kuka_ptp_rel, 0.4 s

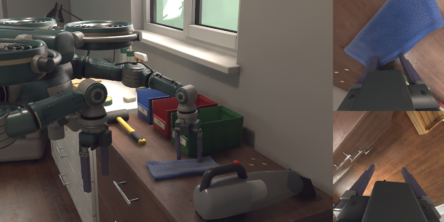R joints 84 46 -73 102 -91 103 -125, 349 -190 963, 0 0 -100, 0 -100 0, 80. L joints 83 25 -96 45 90 -76 -70, 476 226 858, 7 0 -100, -100 0 -7, 64. Torso joints 532. Camera 810 -965 1445, -32 89 -32, 94 34 1

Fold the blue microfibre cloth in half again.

L: PTP_REL {A1 2.20, A2 1.90, A3 0.24, A4 5.91, A5 -0.42, A6 -2.26, A7 5.67}
L: GRIP(53.9)
